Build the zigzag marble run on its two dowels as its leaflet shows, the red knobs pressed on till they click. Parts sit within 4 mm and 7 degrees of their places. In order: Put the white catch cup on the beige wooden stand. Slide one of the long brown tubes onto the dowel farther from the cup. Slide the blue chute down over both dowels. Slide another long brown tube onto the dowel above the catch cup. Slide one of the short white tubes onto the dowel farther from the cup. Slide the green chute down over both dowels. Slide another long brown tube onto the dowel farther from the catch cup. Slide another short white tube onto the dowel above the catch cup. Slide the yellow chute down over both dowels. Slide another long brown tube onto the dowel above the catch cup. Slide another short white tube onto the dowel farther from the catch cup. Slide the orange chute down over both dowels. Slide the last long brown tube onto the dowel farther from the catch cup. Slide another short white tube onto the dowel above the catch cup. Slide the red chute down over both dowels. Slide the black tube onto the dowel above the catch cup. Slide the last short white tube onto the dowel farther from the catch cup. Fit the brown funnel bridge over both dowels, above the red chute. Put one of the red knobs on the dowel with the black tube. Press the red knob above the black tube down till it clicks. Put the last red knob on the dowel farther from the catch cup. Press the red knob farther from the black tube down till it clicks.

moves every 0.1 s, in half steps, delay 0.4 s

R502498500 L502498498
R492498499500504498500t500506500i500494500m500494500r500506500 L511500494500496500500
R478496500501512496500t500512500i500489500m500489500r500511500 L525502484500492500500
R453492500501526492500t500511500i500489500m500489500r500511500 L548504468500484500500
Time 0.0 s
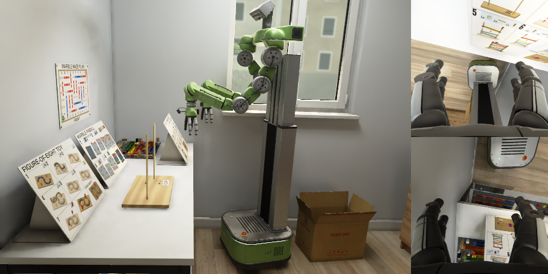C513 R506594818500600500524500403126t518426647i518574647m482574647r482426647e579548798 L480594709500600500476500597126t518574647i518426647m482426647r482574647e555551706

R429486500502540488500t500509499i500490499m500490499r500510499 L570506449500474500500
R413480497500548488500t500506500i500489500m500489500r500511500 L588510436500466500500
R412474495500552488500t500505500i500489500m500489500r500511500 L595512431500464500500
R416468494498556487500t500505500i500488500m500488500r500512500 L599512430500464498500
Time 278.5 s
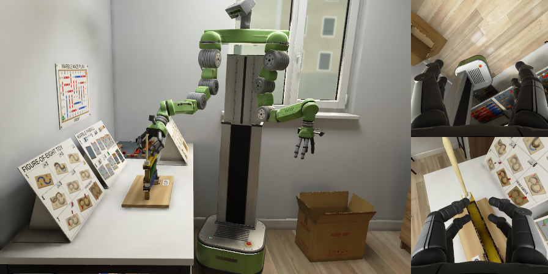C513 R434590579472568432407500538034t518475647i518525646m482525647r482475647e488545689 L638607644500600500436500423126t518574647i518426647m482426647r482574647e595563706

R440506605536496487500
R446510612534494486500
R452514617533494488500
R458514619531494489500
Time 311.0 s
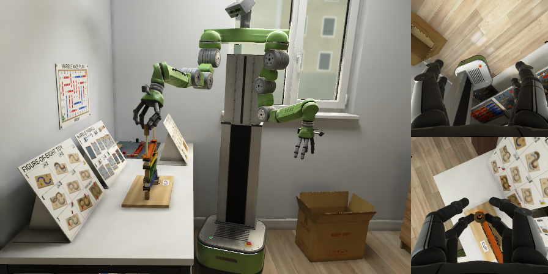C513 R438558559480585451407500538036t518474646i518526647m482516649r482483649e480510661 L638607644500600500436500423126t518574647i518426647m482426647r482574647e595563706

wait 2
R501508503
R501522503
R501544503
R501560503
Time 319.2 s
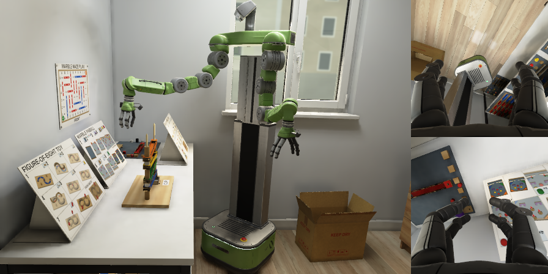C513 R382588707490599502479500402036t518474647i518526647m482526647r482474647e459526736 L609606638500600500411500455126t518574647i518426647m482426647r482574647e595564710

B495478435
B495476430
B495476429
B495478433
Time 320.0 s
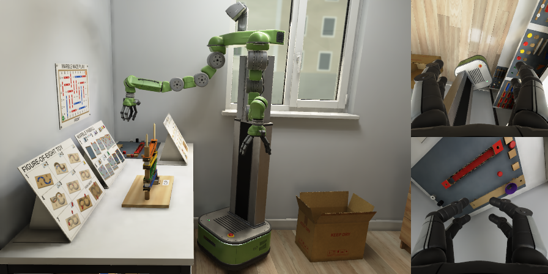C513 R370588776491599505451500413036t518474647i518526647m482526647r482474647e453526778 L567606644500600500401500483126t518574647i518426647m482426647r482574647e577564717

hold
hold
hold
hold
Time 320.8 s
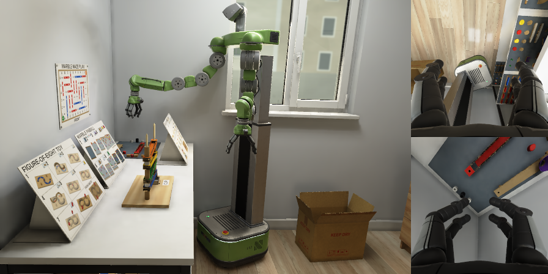C513 R371588802492599506442500419036t518474647i518526647m482526647r482474647e454526799 L552607648500600500400500495126t518574647i518426647m482426647r482574647e568564722

R503540497e497540499 L501542497e499542498
R501546497e497544499 L502548499e499546498
R502542499e498544501 L502544499e500544500
R503530501e500536500 L503532501e499536498
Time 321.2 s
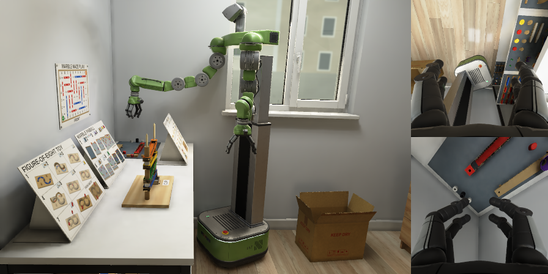C513 R371590803492599506442500419036t518474647i518526647m482526647r482474647e454527800 L552608649500600500400500495126t518574647i518426647m482426647r482574647e568564722

hold
R503500501
hold
R504500500
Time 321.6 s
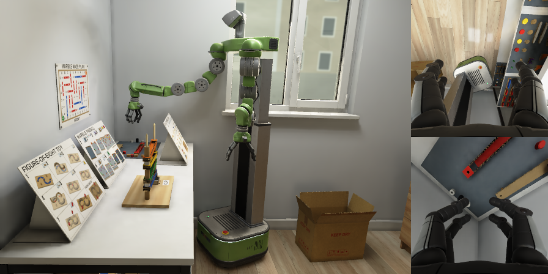C513 R371599802492599506442500419036t518474647i518526647m482526647r482474647e454536799 L552618649500600500400500495126t518574647i518426647m482426647r482574647e568573722

hold
R503500501
R509508509500502500500
R518518520501506502500
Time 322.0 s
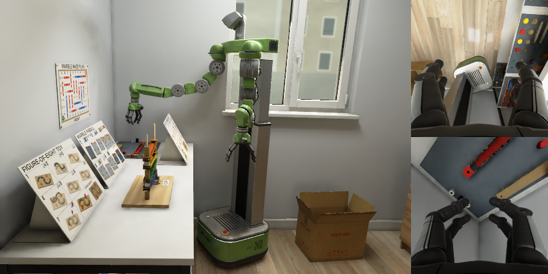C513 R371600803492599506442500419036t518474647i518526647m482526647r482474647e454538800 L552619649500600500400500495126t518574647i518426647m482426647r482574647e568576722

R530536537501510502500
R539550550501514502500
R543562559501516502500
R540566563500514500500
R537566565500512500500
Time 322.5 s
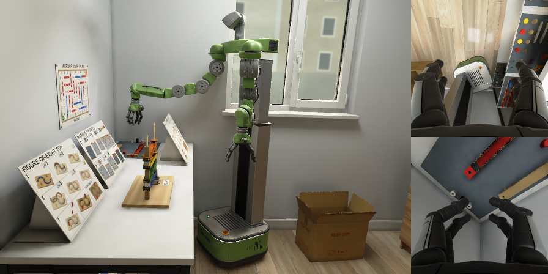C513 R373602805492599507440500420036t518474647i518526647m482526647r482474647e455540800 L552619649500600500400500495126t518574647i518426647m482426647r482574647e568576722

R534560559500510500500
R525544544500508500500
R515526528
R509512515500502500500
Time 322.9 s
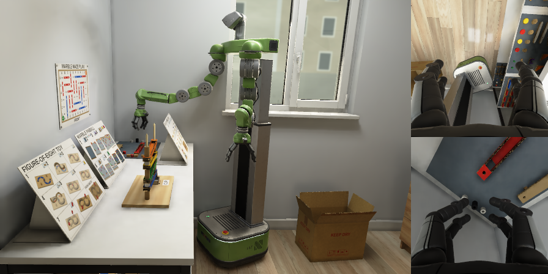C513 R381614816492599508432500427036t518474647i518526647m482526647r482474647e463549805 L552619649500600500400500495126t518574647i518426647m482426647r482574647e568576722

hold
R503500501
hold
hold
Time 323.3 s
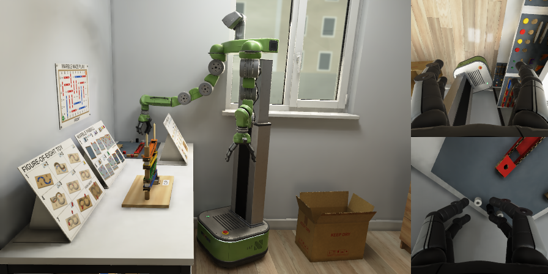C513 R386625826493599508428500430036t518474647i518526647m482526647r482474647e466553809 L552619649500600500400500495126t518574647i518426647m482426647r482574647e568576722

hold
R504506498
R504516498
R502530499
R500540500
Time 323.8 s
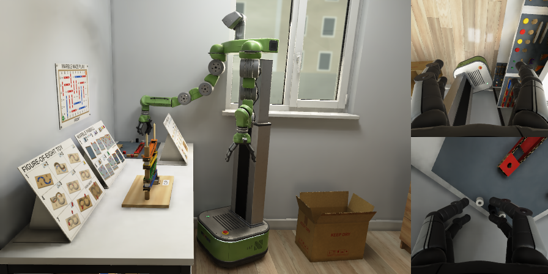C513 R386625827493599508428500431036t518474647i518526647m482526647r482474647e466553810 L552619649500600500400500495126t518574647i518426647m482426647r482574647e568576722

R502544499
R502542499
R502534499
R502524499
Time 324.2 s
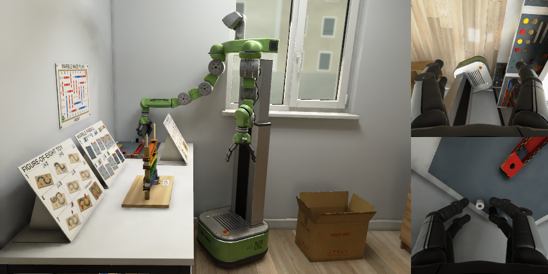C513 R386630827493599508428500431036t518474647i518526647m482526647r482474647e465553810 L552619649500600500400500495126t518574647i518426647m482426647r482574647e568576722

R504514498
R502508499
hold
hold
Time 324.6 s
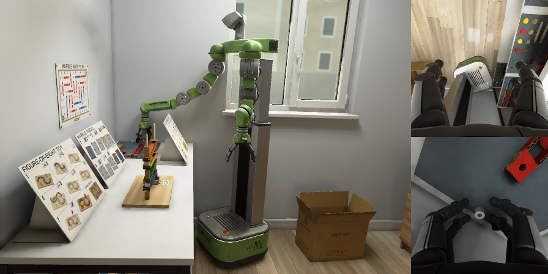C513 R386639827493599508428500431036t518474647i518526647m482526647r482474647e463553810 L552619649500600500400500495126t518574647i518426647m482426647r482574647e568576722

hold
Rm500490500r500511500
hold
Rm500489500r500511500
Rm500492499r500508499
Rm500489499r500510498
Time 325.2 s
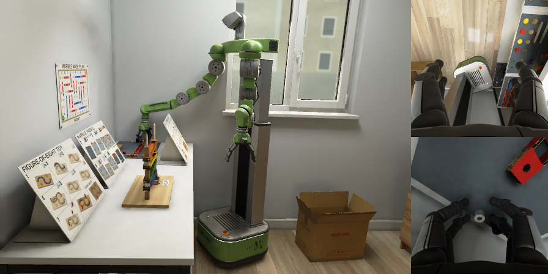C513 R386641827493599508428500431036t518474647i518526647m482526647r482474647e462553810 L552619649500600500400500495126t518574647i518426647m482426647r482574647e568576722

Rm500488498r500513497
Rm500488498r500513497
hold
hold
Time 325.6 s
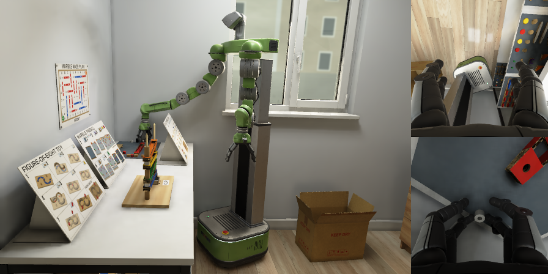C513 R386641827493599508428500431036t518474647i518526647m482517648r482483648e462553810 L552619649500600500400500495126t518574647i518426647m482426647r482574647e568576722

R503490501m500488496
R504478500
R503456497500502500500
R505440491500506500500
R506430480500516500500
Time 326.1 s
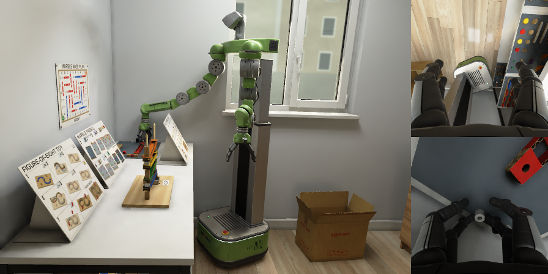C513 R386640827493599508428500431036t518474647i518526647m482517649r482484649e462553810 L552619649500600500400500495126t518574647i518426647m482426647r482574647e568576722

R512428468500526500500
R511428457499532498500
R513428452499536498500
R514428449499538498500
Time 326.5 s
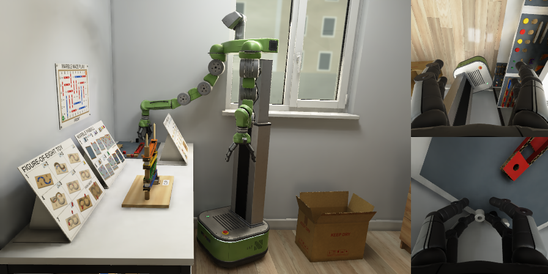C513 R386633826493599508427500432036t518474647i518526647m482517649r482484649e465554809 L552619649500600500400500495126t518574647i518426647m482426647r482574647e568576722

R514430449499538498500
R514430449499540498500e499480478
R514430449499540498500
R513428448499538498500
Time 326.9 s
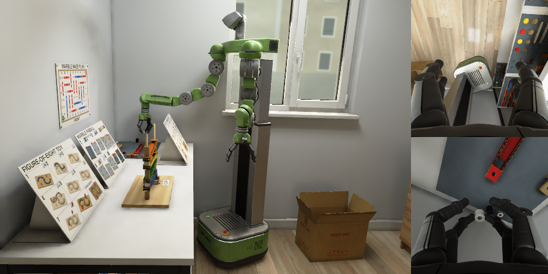C513 R388618818494599509414500449036t518474647i518526647m482517649r482484649e469552805 L552619649500600500400500495126t518574647i518426647m482426647r482574647e568576722

R514430449499538498500
R514430449499540498500
R514428449499540498500
R514428449499538498500
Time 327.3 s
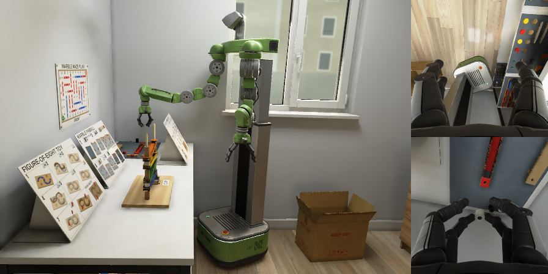C513 R391603808497599510403499475036t518474647i518526647m482517649r482484649e470548801 L552619649500600500400500495126t518574647i518426647m482426647r482574647e568576722

R514430449499538498500
R514430449499540498500
R514428449499540498500
R515430451500538500500
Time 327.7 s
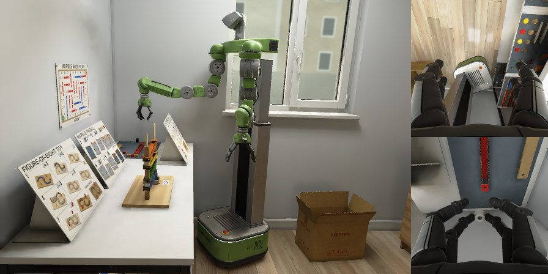C513 R393589797500599510400499503036t518474647i518526647m482517649r482484649e469540796 L552619649500600500400500495126t518574647i518426647m482426647r482574647e568576722

R513438457500534500500e493452481
R510454469499524498500e491468486
R506470480499516498500e493480490
R505484491e496488495
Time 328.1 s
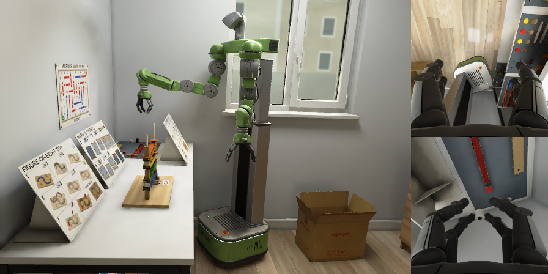C513 R396574786503599510405500531036t518474647i518526647m482517649r482484649e469528792 L552619649500600500400500495126t518574647i518426647m482426647r482574647e568576722

R503494497500504500500e497494497
hold
hold
R503498501
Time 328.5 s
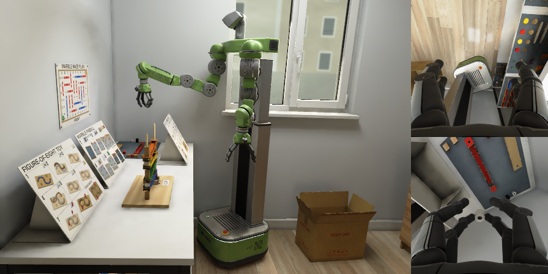C513 R398564779505599509412500548036t518474647i518526647m482517649r482484649e468520789 L552619649500600500400500495126t518574647i518426647m482426647r482574647e568575722

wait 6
R503494501 L503496501
R503482501e498480501 L503482501e499488498
R503466501e498466501 L502466499e499470498
R503458501e497460499 L502460499e499460498
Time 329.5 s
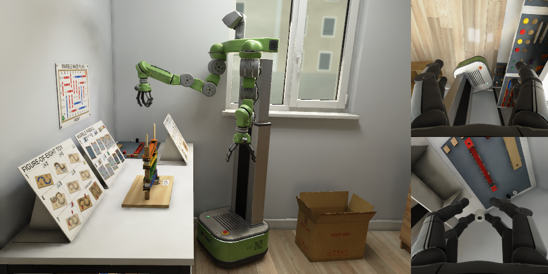C513 R398564779505599509413500550036t518474647i518526647m482517649r482484649e468519789 L552619649500600500400500495126t518574647i518426647m482426647r482574647e568575722

R503466501e497468499 L503468501e500466500
R503482501 L501484502
hold
hold
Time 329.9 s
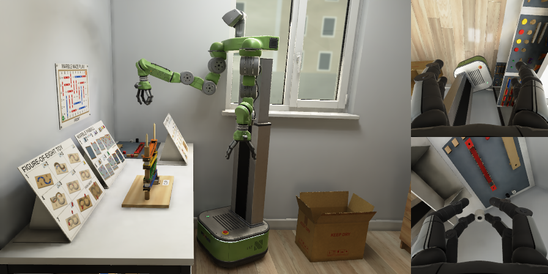C513 R398559779505599509413500550036t518474647i518526647m482517649r482484649e468515789 L552614649500600500400500495126t518574647i518426647m482426647r482574647e568572722

hold
R503498501
hold
B500503508
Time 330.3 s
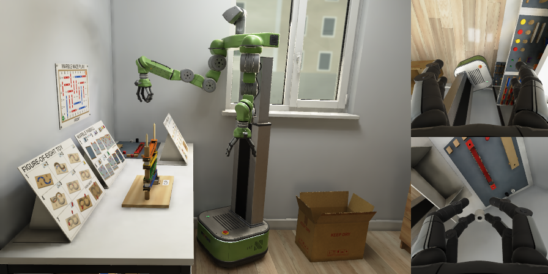C513 R398556779505599509413500550036t518474647i518526647m482517649r482484649e468511789 L552611649500600500400500495126t518574647i518426647m482426647r482574647e568568722

B501508522
L504500498 B501514539
B501519553
B501523564
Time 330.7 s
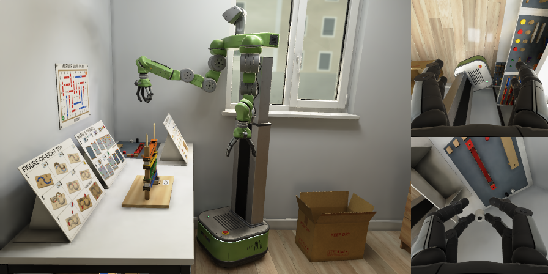C513 R398556779505599509413500550036t518474647i518526647m482517649r482484649e468511789 L552611649500600500400500494126t518574647i518426647m482426647r482574647e568568722

B502525569
B502526570
B501524566
B501520557
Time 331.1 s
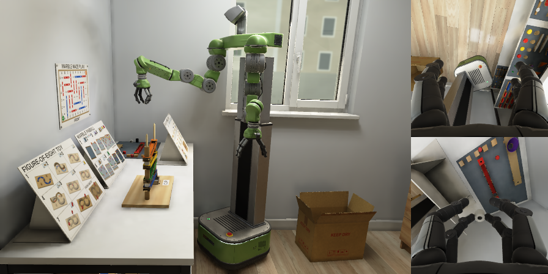C513 R400556753504599509408500539036t518474647i518526647m482517649r482484649e469511774 L569611643500600500402500482126t518574647i518426647m482426647r482574647e575568718

B501515544
B501510528
B500504514
B504500512
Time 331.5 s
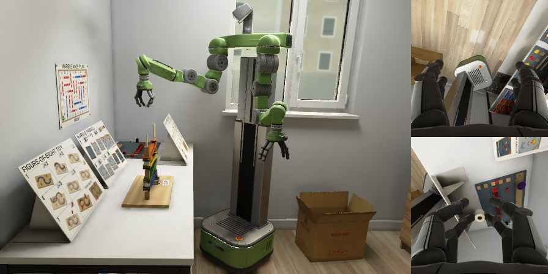C513 R411556710502599511402500520036t518474647i518526647m482517649r482484649e473511746 L598611637500600500407500463126t518574647i518426647m482426647r482574647e589568712

B510499524
B517499541
L500502494 B522500556
B525500565
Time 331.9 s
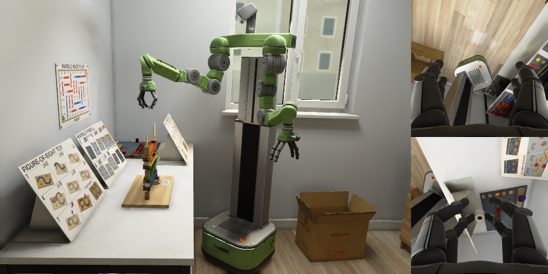C513 R417556696501599511401500512036t518474647i518526647m482517649r482484649e477511734 L609611637500600500410500456126t518574647i518426647m482426647r482574647e595568711

B527500569
B527500569
B525500564
B520499554
